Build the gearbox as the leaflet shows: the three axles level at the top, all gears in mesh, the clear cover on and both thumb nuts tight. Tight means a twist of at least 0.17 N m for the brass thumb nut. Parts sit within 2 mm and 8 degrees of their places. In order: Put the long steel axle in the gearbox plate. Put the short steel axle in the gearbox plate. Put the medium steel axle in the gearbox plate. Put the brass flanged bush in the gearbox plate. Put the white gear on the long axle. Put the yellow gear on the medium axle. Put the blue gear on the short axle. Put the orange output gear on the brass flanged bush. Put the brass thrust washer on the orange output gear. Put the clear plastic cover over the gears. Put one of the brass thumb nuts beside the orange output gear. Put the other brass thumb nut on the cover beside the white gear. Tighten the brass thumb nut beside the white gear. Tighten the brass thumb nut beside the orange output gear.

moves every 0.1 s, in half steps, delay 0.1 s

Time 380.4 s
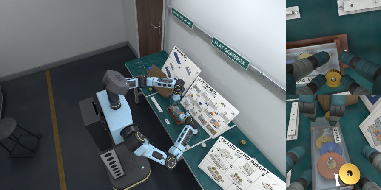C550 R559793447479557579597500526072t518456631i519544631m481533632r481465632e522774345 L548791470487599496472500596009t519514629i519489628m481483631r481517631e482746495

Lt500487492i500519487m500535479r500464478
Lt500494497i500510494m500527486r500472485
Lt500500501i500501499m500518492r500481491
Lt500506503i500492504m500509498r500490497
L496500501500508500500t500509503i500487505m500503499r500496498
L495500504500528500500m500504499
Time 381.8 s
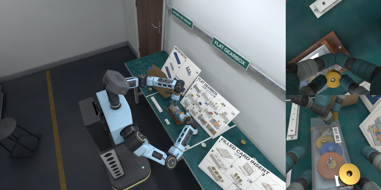C550 R559793447479557579597500526072t518456631i519544631m481533632r481465632e522774345 L548791472486599503521500598000t519508627i519497625m481484630r481516631e483744496

Lm500504499
Lt500502501i500496502m500509497r500490497
Lt500488494i500516492m500524489r500475488
Lt500478488i500531481m500536478r500463477
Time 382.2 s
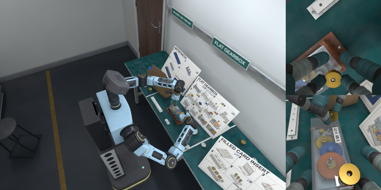C550 R559793447479557579597500526072t518456631i519544631m481533632r481465632e522774345 L548791473486599503523500597012t519515630i519487629m481483631r481518631e483743496

L498500501t500480489i500529481m500538476r500462475
Lt500488494i500518488m500534480r500465479
Lt500494498i500509495m500526487r500473487
Lt500501501i500501500m500518493r500482493
Lt500507503i500491504m500508498r500491497
Lt500509503i500487504m500504499r500496498
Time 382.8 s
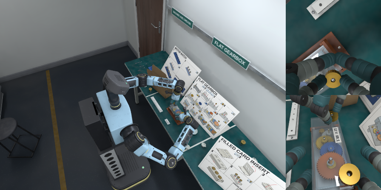C550 R559793447479557579597500526072t518456631i519544631m481533632r481465632e522774345 L548791473486599503523500597000t519508627i519496625m481483630r481517631e483743496

Lt500506502i500491503m500506498r500494498
L496500501499506498500t500492496i500510495m500521491r500478490
L497500505499524498500t500480490i500527484m500534481r500465480
L500500506502542499500t500478488i500530480m500538476r500461475
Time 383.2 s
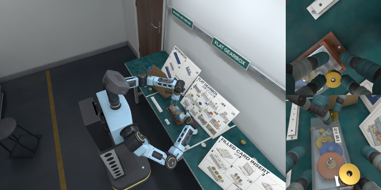C550 R559793447479557579597500526072t518456631i519544631m481533632r481465632e522774345 L548791473486599503524500597009t519514629i519489628m481483631r481517631e483743496

L500500508502556499500t500486492i500520486m500537477r500463476
L500500508500562500500t500493496i500511493m500529484r500470484
L500500508500564500500t500499500i500503499m500520491r500479491
L502500508500560500500t500505503i500494503m500511496r500488496
